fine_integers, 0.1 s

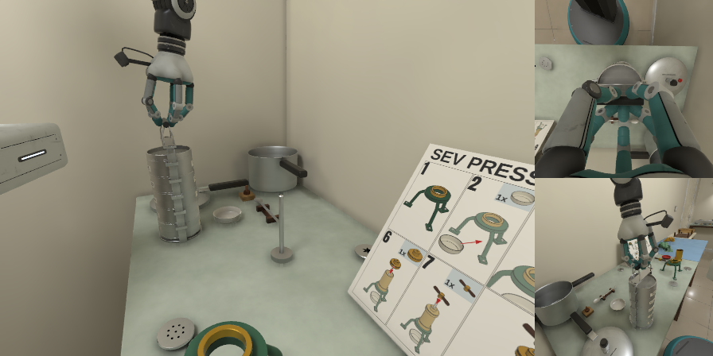R 296 386 291, -18 -8 -98, 54 83 -16, 14, tips 0 -20 145, 18 -7 145, 6 14 144, -6 7 140, -16 -2 144. Base. Camera 505 -295 373, 3 94 -33, 100 -4 -2
29560,38567,29064,-8656,-28540,1894,1392,0,-2017,14547,1831,-677,14524,616,1448,14375,-559,703,14002,-1629,-201,14401,0,0,0

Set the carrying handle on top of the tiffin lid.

29622,38585,28076,-8660,-28561,1885,0,-100,-1011,14044,626,501,13720,1161,295,14047,-476,568,13894,-722,-1206,14093,4,5,0
